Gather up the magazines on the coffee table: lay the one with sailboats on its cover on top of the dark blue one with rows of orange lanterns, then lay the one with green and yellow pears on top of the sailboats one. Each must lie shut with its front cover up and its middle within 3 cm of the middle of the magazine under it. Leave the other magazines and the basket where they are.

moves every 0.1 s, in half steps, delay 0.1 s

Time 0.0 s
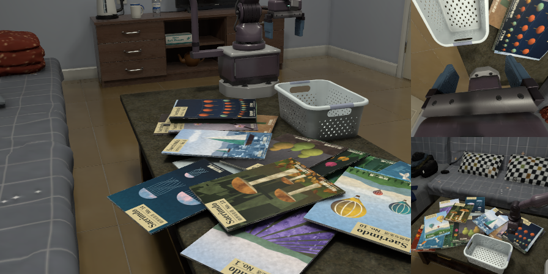C521 R559559625500600500404500470094e544475689

hold
R494504495499502497500
R482508487496506494500
R464518472491510487500
R446528459488516479500
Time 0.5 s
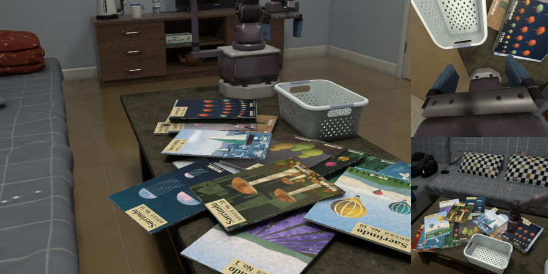C521 R557560623503600498404503473094e543475689

R432534448486520474500
R422538439483524470500
R417540437481526469500
R415540436479526470500
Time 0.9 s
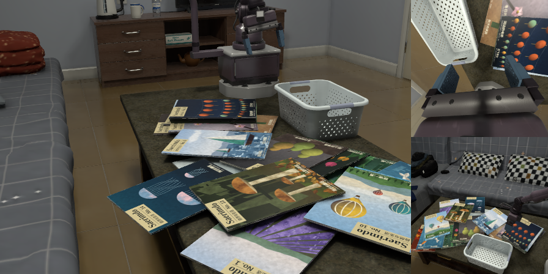C521 R541568611523596484403521488094e538477681

R415540436479524468500
R416538434479524468500
R414538433479526468500
R414538433481526469500
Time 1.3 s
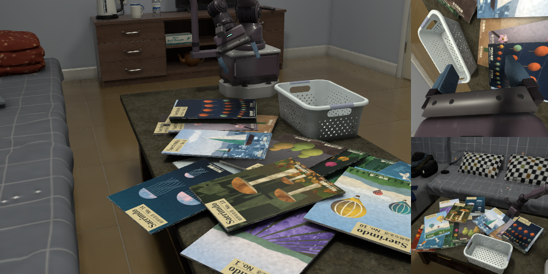C521 R522577597539585465409542501094e524485669

R415536436481524469500
R415536436479524468500
R414536433480526467500e432586466
R414536433480526467500e452592460
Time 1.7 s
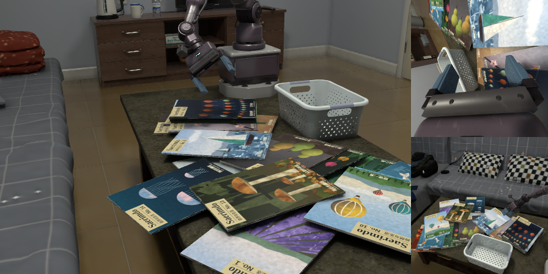C521 R503585583549568445423564510094e506500661

R413536435479526468500e464602459
R413536435479526468500e462614467
R419538438481524469500e468624474
R425540443484520473500e472634485
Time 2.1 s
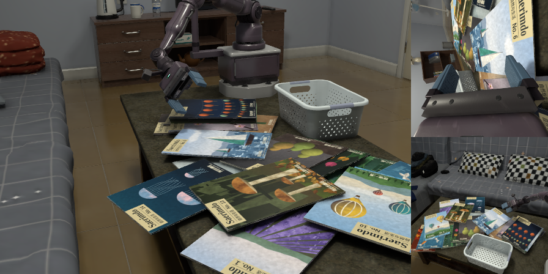C521 R483593569550546427443581512094e496522653

R444542454486516478500
R462544469490512484500
R482536483495508491500
R496526494
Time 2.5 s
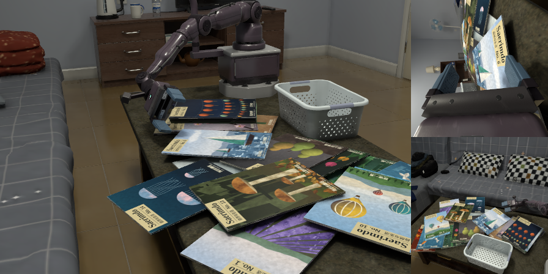C521 R471603561548532418457590510094e491550652

R502516496
hold
hold
hold
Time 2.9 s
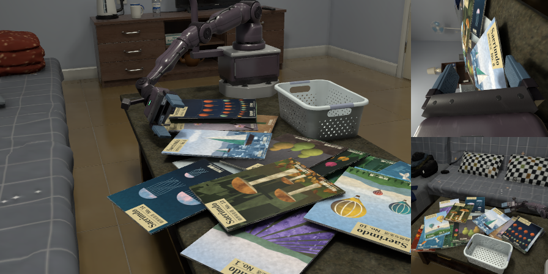C521 R471606560547532418457590510094e491557652

hold
R503508499
R504518500
R507524499
R510524498
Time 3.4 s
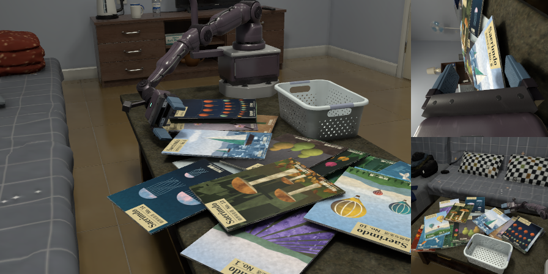C521 R472608560547532418457590511094e492559652

R517518497
R522506495
R526500492
R525500494
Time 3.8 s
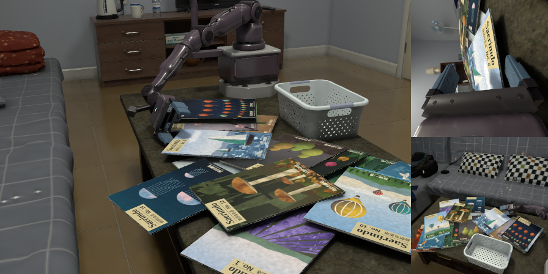C521 R476611559547532418457590510094e493560652

R520500496
R512500497
R507500499
hold
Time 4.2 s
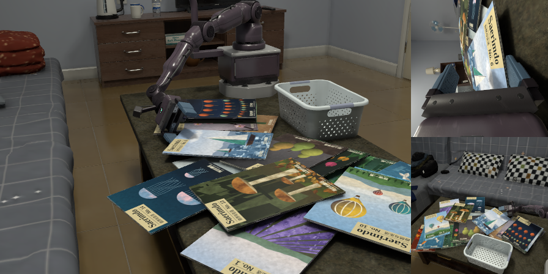C521 R480611558547532418457590511094e494556650

hold
R503488499500500500460
R504476500500500500460
R508458497500500500460
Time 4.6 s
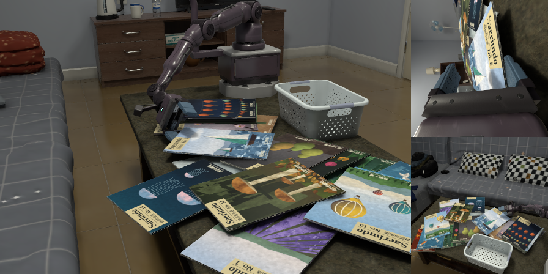C521 R480609558547532418457590510078e494554650

R511442496500500500460
R513430500500500500460
R514428504500498500472
R508432511e508430506
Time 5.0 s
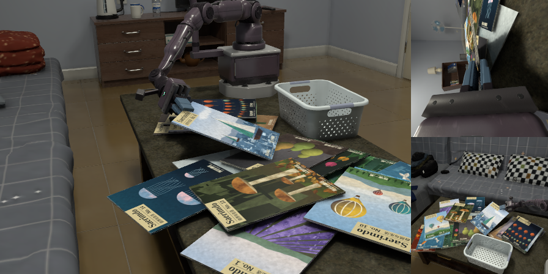C521 R483596558547531417458590510007e494541650

R500446518e509436509
R501458516
R500472513
R498486508
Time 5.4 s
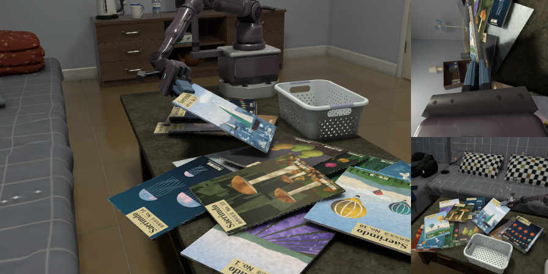C521 R484585561547532418457590510005e495527652

hold
hold
R498496514e504490502
R497492534499498497500e506474507
R496488560498494499500e507458512
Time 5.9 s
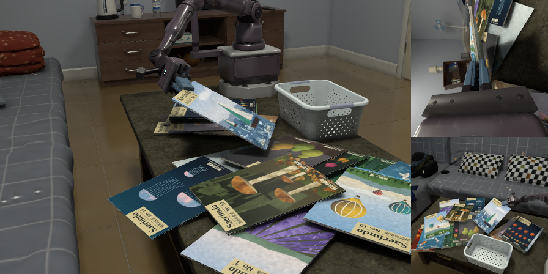C521 R483584563547532418457589510005e496524652

R494484583499494502500e511448518
R493482600502492501500e515444520
R492480611502490501500e515448520
R491480615499490502500e511452523
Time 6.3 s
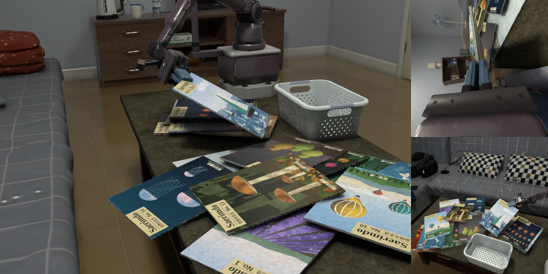C521 R482581580550533420455589509005e498514656

R491480615499492502500e510460522
R491480615502492501500e508466521
R491482613502490501500e507474519
R493492596500492500500e502488510
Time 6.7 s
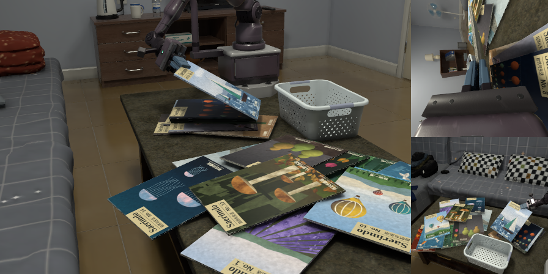C521 R480577605554535424453588507005e501504661

R494506574500494500500
R493526548500494500500
R490544526
R486556511e481550474
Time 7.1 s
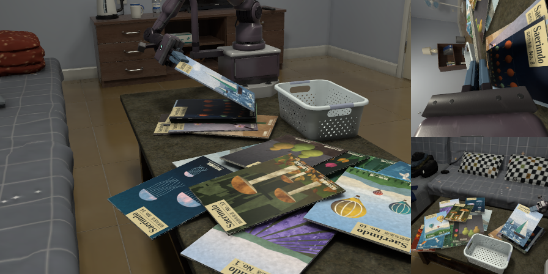C521 R478578622558536427451587504005e499504663

R480562504e481562469
R477570502e476562480
R477572502e475556488
R482568500e487554485
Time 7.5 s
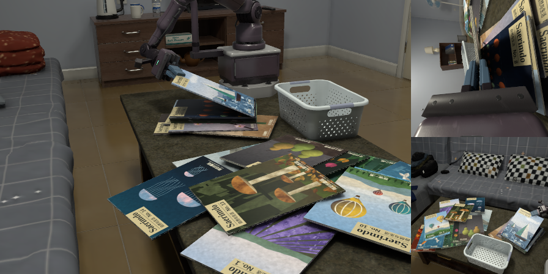C521 R474590624560533427455589504007e493516658

R487562500e497552479
R491552500e500540485
R494542499
R496530498
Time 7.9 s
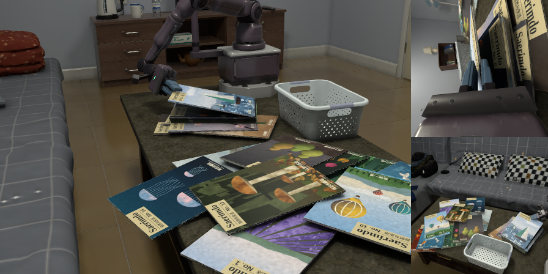C521 R471603624560533427456589504012e490529656

R498520499
R498512499
hold
hold
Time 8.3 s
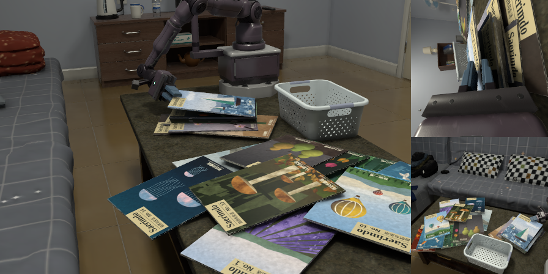C521 R471607624560533427455589504013e489532656

R491506500501500512511
R484504501
R475502502
R469498501e496514500
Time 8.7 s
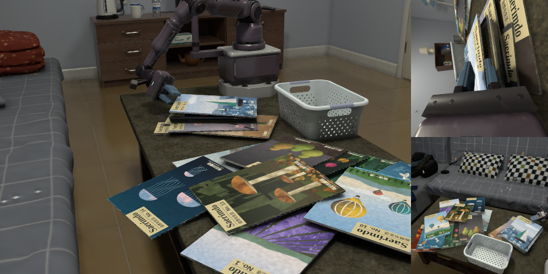C521 R468607624559535427452588504024e488532656

R468484503e502512496
R472468503e503496499
R479460501
R487462500
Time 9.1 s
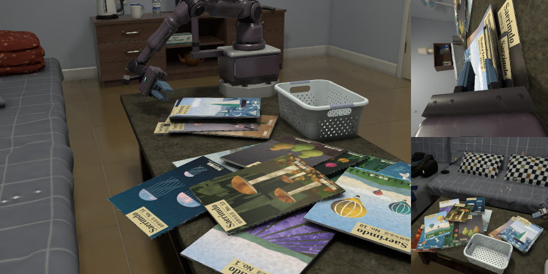C521 R462603625558536427451587504024e488534656

R496478500
R500492500
hold
hold
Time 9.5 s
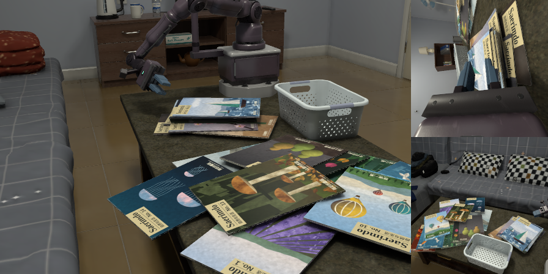C521 R461599625558536427451587504024e488530657

R508498488501502498540
R519496474502504496540
R536490455502508496540
R548486439503510495534
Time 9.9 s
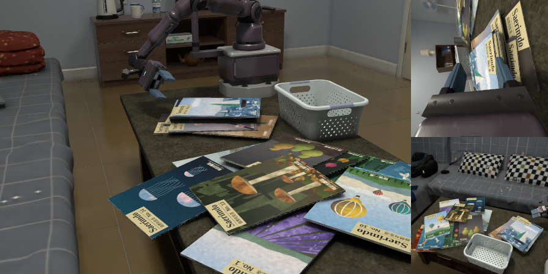C521 R464598621557536426453588506071e490529656

R561486422503512493500e552472469
R568486417503514493500e558472470
R569488413503514493500e558474474
R569490413504514491500
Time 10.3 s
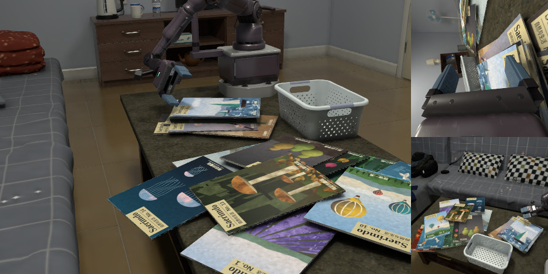C521 R478595604551535422458590513094e501522650

R570494411502514490500
R569494413502514492500
R569496413503514493500
R569496413503514493500
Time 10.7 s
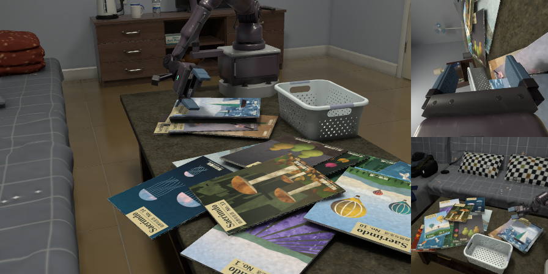C521 R493593584545534417466592519094e512518646

R569496413503514493500e551504482
R569498413503514493500
R570502411503514493500
R567502412503514493500
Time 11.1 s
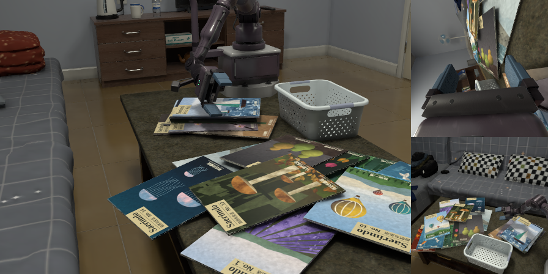C521 R508593565538534414474593525094e522519642

R567502412502514492500
R569504413502516492500
R569508413504516491500
R567510414504514491500
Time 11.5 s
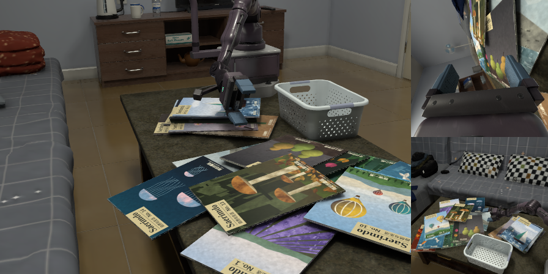C521 R524594545531533411483594529094e531524638

R563514417503512493500
R561520422503512495500
R547526438502510496500
R533528458502508496500
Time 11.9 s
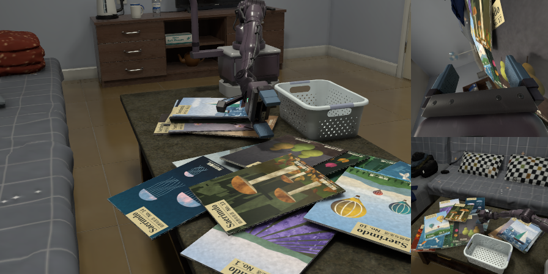C521 R538597528524534409492594533094e536538635

R515524476
R504520491
hold
R498504499
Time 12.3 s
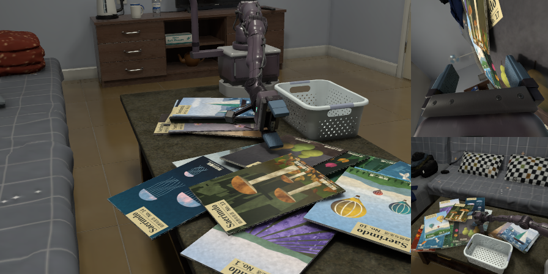C521 R541602523522535409494594534094e537551634

hold
hold
R500510500
R500520500
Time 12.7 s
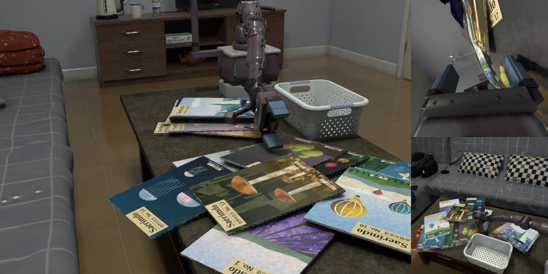C521 R541602523522534409494594534094e537552635

R500520500
R497514501
R490508507
R480506515500498500500
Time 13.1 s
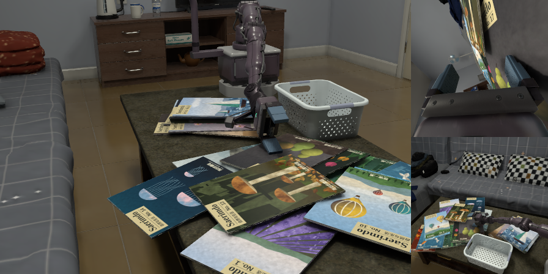C521 R541606523522534409494594534094e537557635

R471506520500496500500
R471506520500494500500
R478502514
R489498510501498503500
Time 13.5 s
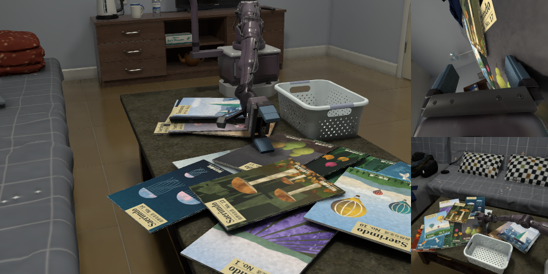C521 R536606527526534409493594533094e534552635

R490500513
R486502516500498500500
R483504517500496500500
R485506517502496501500
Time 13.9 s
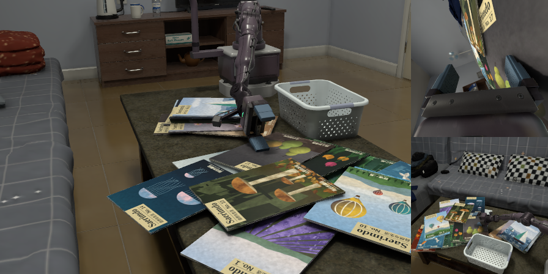C521 R533606530527534410492594533094e533548635

R485506517502496501500
R485506517e500492500
R485508517500496500500
R487506518
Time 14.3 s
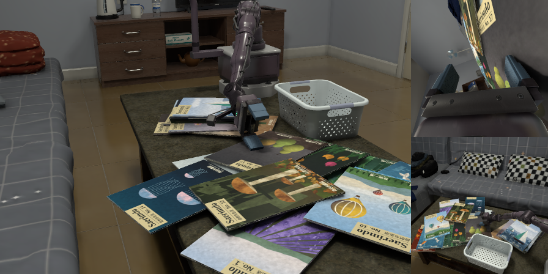C521 R530607533529534410491594533093e532545635

R487500518502496501500
R487492518502494501500
R485488526498484499500
R485486537497472496500
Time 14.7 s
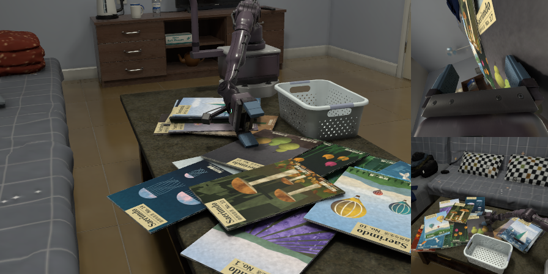C521 R527606537533534412490594532094e530542635

R484490543496462494500
R484494548496458494500
R484496552496456494500
R483498550496458494500
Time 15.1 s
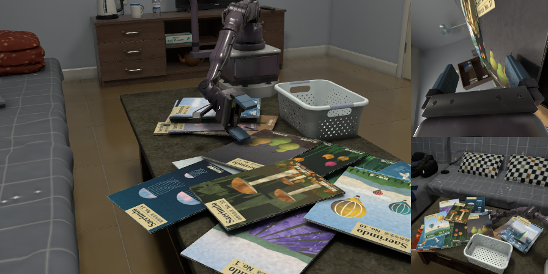C521 R523604547558529424485595526094e523542636

R484504548496462494500
R485506546496466494500
R488506536497476496500
R491506524499484497500
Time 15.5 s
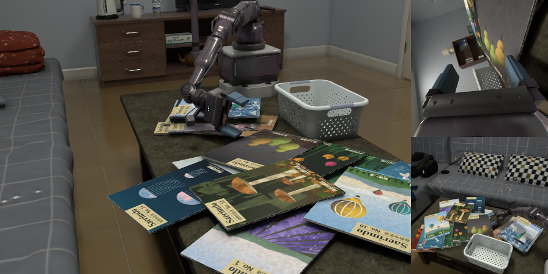C521 R520604558578525442483597519094e515548638

R497504512
hold
hold
hold
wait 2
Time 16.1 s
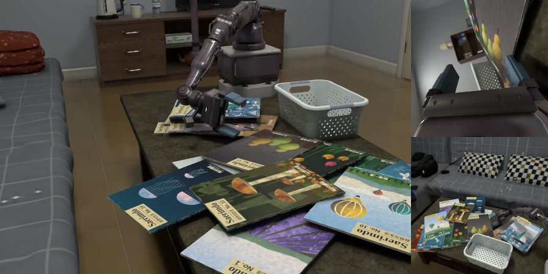C521 R519605560581524446483597518094e513551639

R499500497
hold
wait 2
R500506500
R500514500500498500500
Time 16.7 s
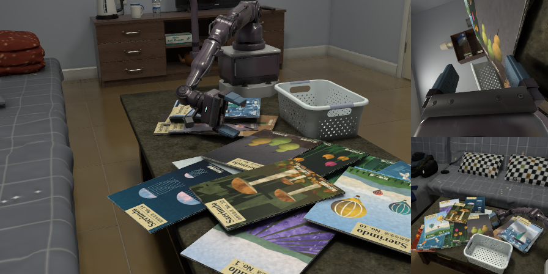C521 R519605560581524446483597518094e513551639

R502522501500496500500
R503526499
R509520495498498499500
R512512493
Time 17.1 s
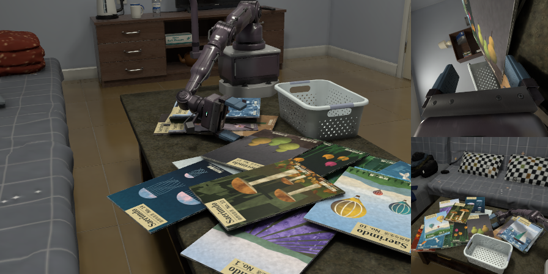C521 R519609560582524448483597518094e512558640

R516506490500500500500
R519504487
R519504487
R518504491
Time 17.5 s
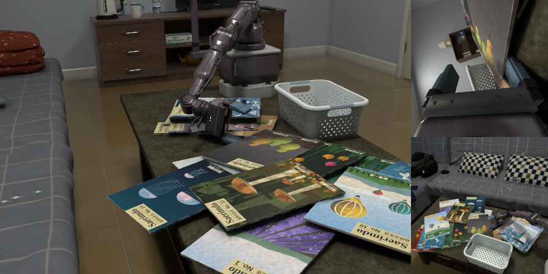C521 R523611558582524448483597517094e513562641

R512500493
R509500495
R505500498
R503500499
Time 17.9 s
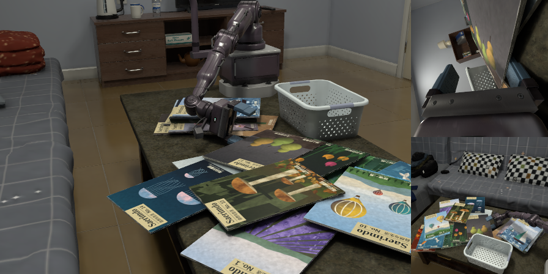C521 R526612556582524448483597517094e514563641

hold
hold
R500500500500500500460
R500500500500500500460
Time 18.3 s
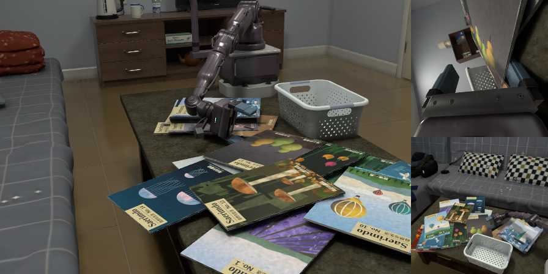C521 R526612556582524448483597517094e514563640

R501500498500500500460
R500500500500500500460
R500500500500500500460
R500498500500500500471
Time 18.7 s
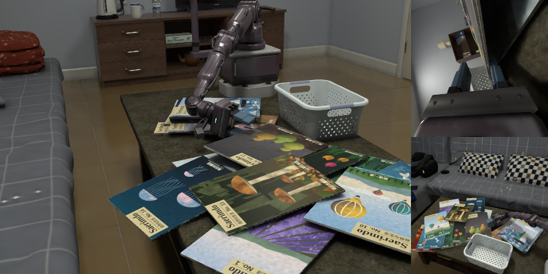C521 R526612556582524448483597517029e514563640

hold
hold
R496504503502500501500
R490502507
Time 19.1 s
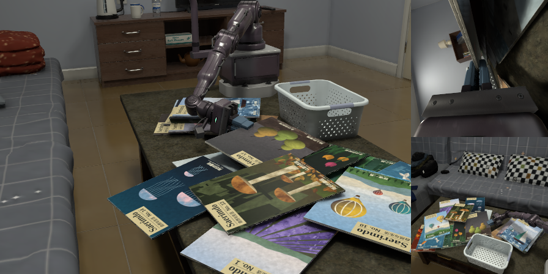C521 R526611556582523448483597516005e514563640

R484500515
R473492525
R466482530
R464466525e496448494
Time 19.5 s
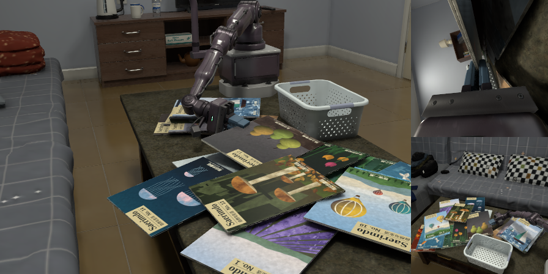C521 R523610559582522447484597516005e513559640

R467454513
R476454504
R482466500
R489482499
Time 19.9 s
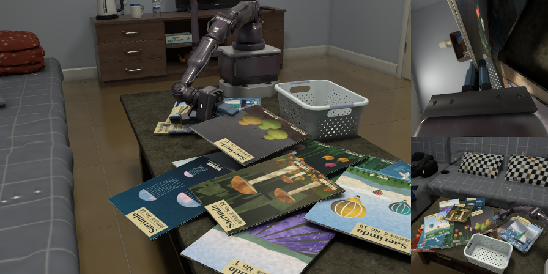C521 R516602563582524448482597518005e512549640

hold
hold
hold
R496494514
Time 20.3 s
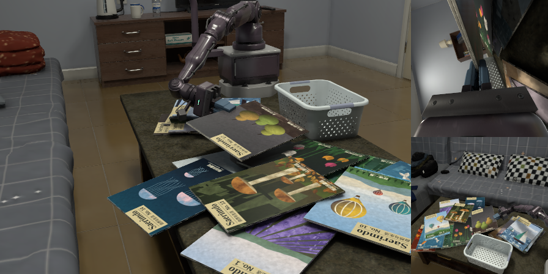C521 R514600563582524448482597518005e511548640

R487490532500502500500
R477484553503504504500
R470480574506506505500
R468476593508506506500e507416512
